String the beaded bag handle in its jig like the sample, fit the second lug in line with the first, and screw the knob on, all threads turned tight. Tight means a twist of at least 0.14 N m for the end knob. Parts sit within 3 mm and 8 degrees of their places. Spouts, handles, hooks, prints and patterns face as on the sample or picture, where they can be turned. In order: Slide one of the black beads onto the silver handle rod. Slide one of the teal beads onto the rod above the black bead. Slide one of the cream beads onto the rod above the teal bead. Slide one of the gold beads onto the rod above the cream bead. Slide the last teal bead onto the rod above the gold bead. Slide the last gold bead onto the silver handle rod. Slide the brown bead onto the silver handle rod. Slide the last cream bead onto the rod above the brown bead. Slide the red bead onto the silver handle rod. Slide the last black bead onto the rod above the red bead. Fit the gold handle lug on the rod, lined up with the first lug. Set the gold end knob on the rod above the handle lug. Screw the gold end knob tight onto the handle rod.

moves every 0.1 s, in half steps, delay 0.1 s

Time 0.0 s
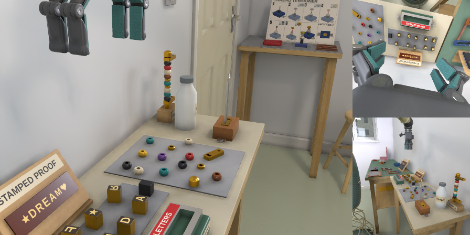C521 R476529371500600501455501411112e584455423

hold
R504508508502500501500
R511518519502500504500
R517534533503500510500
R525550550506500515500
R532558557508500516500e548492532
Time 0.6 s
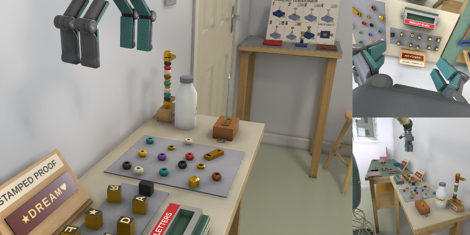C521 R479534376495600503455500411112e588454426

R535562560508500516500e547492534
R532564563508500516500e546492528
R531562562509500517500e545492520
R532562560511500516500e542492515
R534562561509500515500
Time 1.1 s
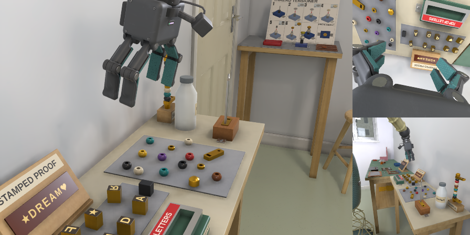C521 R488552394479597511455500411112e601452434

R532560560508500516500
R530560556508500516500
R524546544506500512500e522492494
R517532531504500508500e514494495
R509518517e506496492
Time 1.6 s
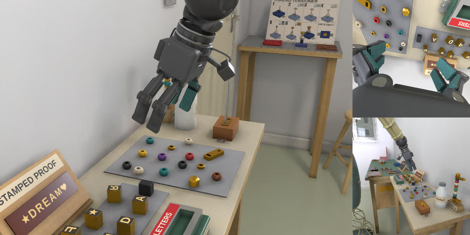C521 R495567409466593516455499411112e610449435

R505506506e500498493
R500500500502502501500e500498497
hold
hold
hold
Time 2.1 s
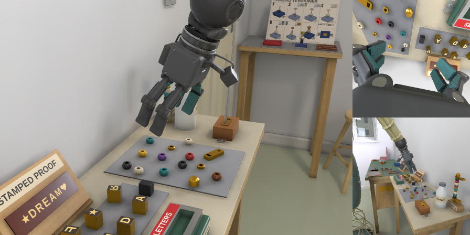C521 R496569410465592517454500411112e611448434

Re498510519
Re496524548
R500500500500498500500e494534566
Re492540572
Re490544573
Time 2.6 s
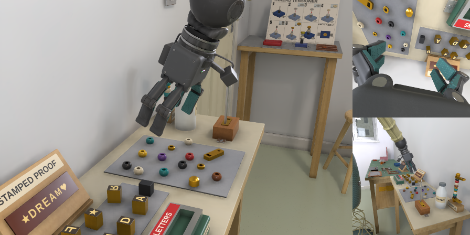C521 R496568410465592518455500411112e610453443

Re488546571
Re488550569
Re487554566
Re487556563
Re485556562
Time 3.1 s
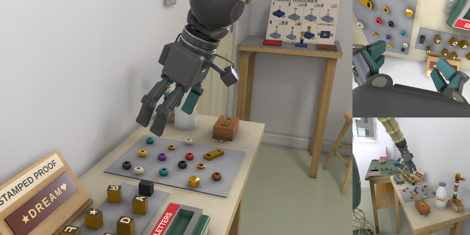C521 R496569410465592518455500411112e607466462

R499500502e483558558
Re481560554
Re485546539
hold
R500498497
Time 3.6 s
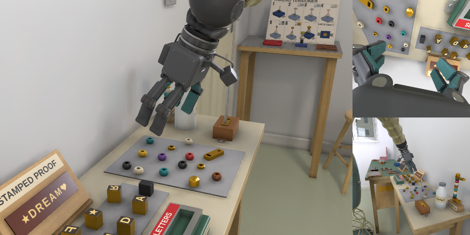C521 R496569411465592517455500411112e603480477

hold
hold
hold
R508512516502498504460
R515524537505494509460e531520529
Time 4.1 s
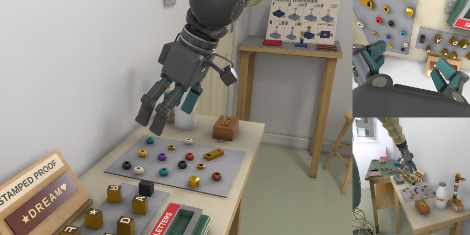C521 R496569411465592517455500411112e603481477

R522538560509488517460e552538550
R527552574510484523460e569550561
R529560570510482526460e571560565
R526562558509484525472e560564559
R517556533507490518500e531552542
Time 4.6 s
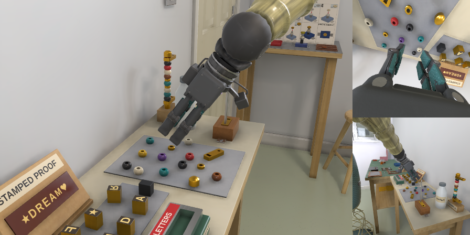C521 R502582428446582519467500406031e617492491

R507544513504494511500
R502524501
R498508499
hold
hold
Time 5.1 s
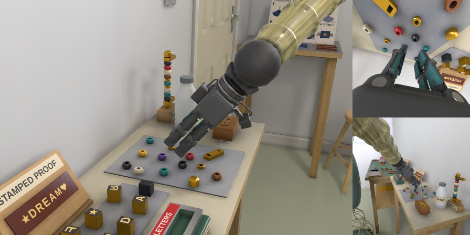C521 R503590432439577518471500404029e621500497

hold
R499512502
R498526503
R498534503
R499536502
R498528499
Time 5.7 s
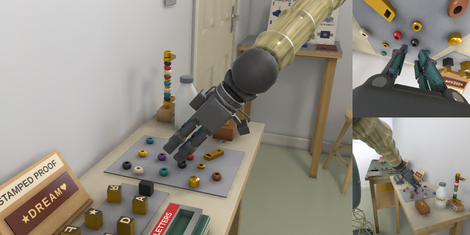C521 R503595432440578519471500404029e619502498

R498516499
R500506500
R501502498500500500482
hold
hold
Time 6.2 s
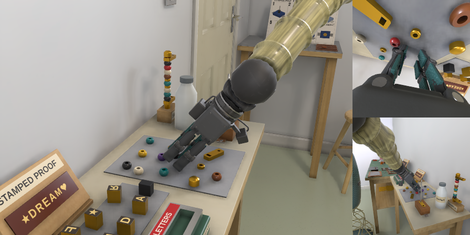C521 R503599432439577519471500404029e617504498

hold
hold
hold
R499484502498500499518
R498466503
R493454515500496500500
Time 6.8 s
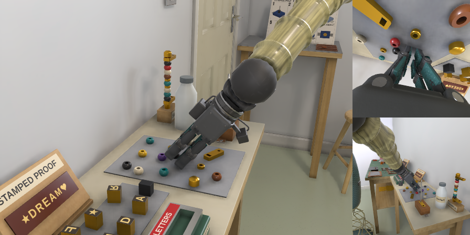C521 R503599432440578519471501404011e617503498

R489452527500492500500e544498506
R484456541500492500500
R483468545499492502500
R485488536499492502500
R492510524500494500500
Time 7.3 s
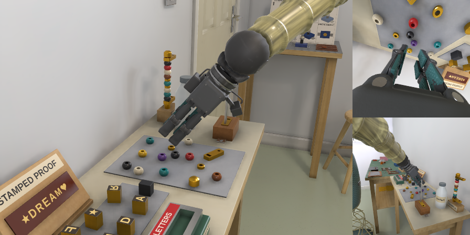C521 R500586441439578514477500403029e628502499

R496524512
R498528503502498501500
R498518499
hold
hold
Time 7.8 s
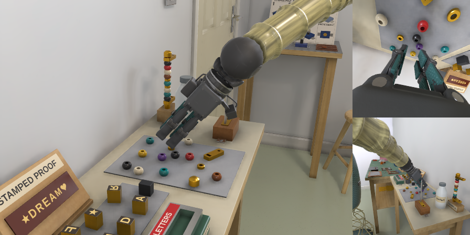C521 R498591444438578512480500402029e628506501

hold
hold
R501510498
R501522498
R501530498
R501532498
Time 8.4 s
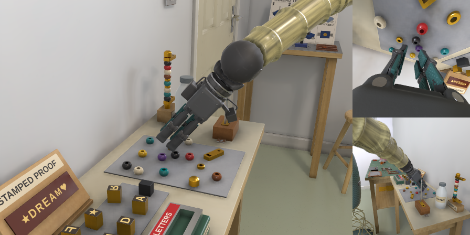C521 R499594444438578513480500402029e627507501

R501524498
R501514498
hold
R498502499
R498502499498500499482
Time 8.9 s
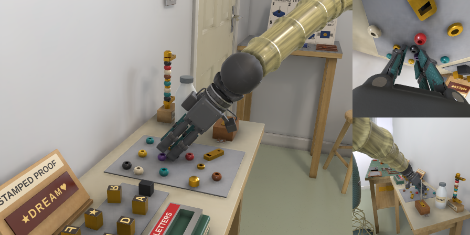C521 R499599444438578513480500402029e625509502

hold
hold
R498502499500500500500
hold
R500502500
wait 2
R500484500e509500502
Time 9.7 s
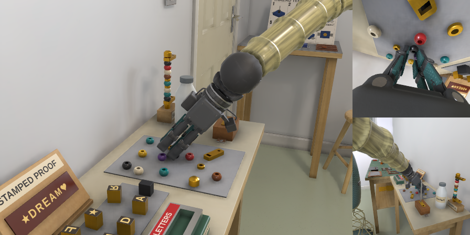C521 R499599444439578512480500402020e625509502

R503462500
R513438503499502502500
R525420504496504502500
R538416509494506501500
R547420511493508502500e582504502
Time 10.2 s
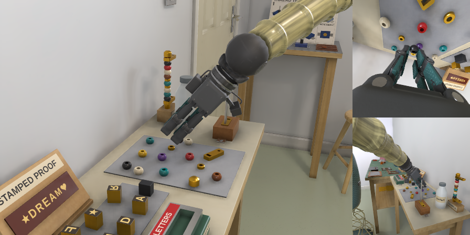C521 R502587445438578512479498402020e634506502

R552424515493508502500e584516506
R552426517494508501500e582516505
R549430525494506501500
R543438533494506501500
R530456533
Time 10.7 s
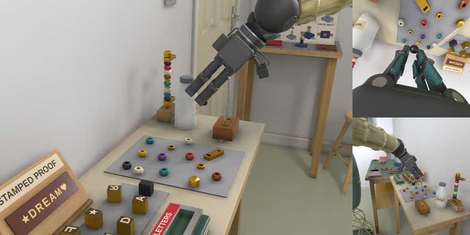C521 R516565450437577511472492404020e656509503

R516476522
R506490512
R502496504
hold
R500498500
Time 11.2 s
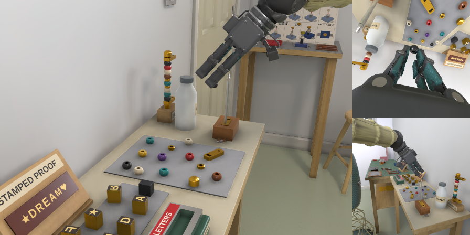C521 R520559455438577511471490405020e664513503

hold
hold
hold
R507496513
R518490529e530538510
R532484550e543574520
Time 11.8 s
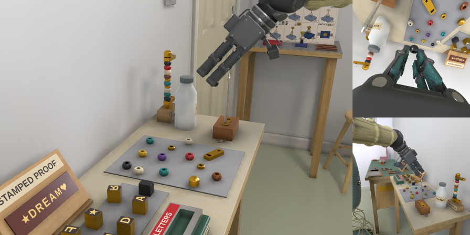C521 R521558457438577511471490405020e666514503

R541482565e554586519
R543482569e553584513
R541480565e544576509
R531486549e532556504
R518490529
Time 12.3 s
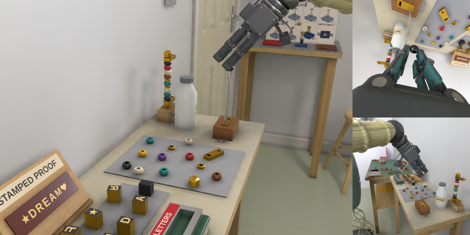C521 R533553475437577511471490405020e679536508

R507494513
hold
hold
hold
hold
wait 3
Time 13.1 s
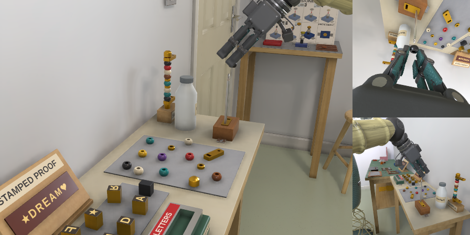C521 R534552478438578511471490405020e681540508

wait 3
R498510499500500503500
R493520500
R492522501
R489518501
R494518501
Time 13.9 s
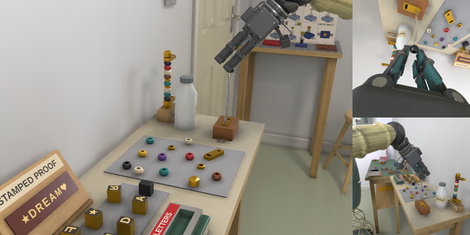C521 R533556478437577511471490405020e681541508

R500518500
R503522500
R503526500501500498500
R499534494511500496500
R497544490518500493500
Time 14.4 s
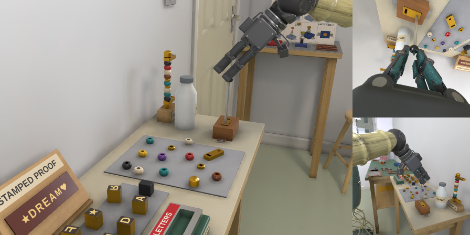C521 R533563478437577512471491405020e682543508

R497558490514500495500
R498566496
R501568498
R501568498
R500558497
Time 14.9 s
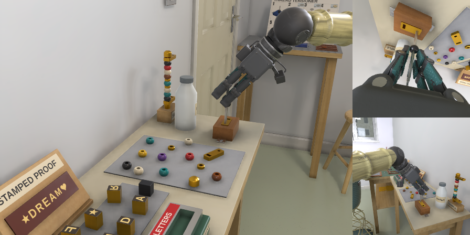C521 R533580477439577518471500404020e680545509

R500548497
R501532498
R501520498
hold
hold
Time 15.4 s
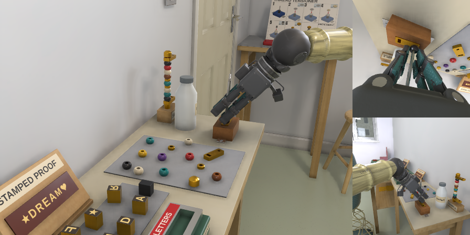C521 R533590477439577519471500404020e681549509

hold
R498502499
R498506499501500498510
R501504498500500500509
R501502498
hold
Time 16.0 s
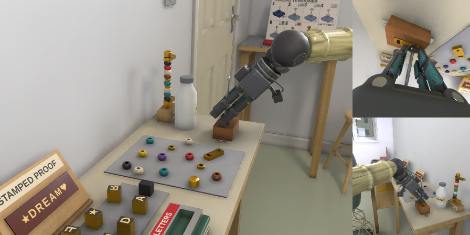C521 R532591477439577519471500404029e680548509

R501502498
R518496493
R539488485
R558480471
R560478461
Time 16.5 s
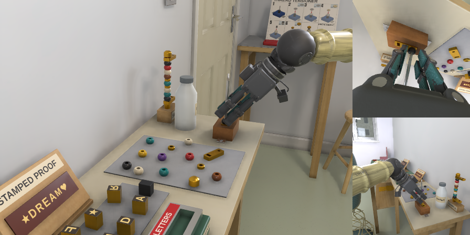C521 R537590476439577518471500404029e684553508

R537480455
R503484454
R461488452500500497500
R432490450e409382516
R420492446e389380510
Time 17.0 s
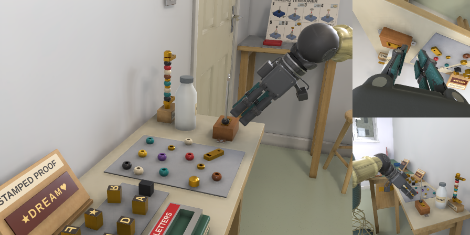C521 R543585465439577518471500404029e683550508

R418494442e380388501
R420498436e376398493
R423498433500500500500e375406485
R425500430e375422479
R425500430
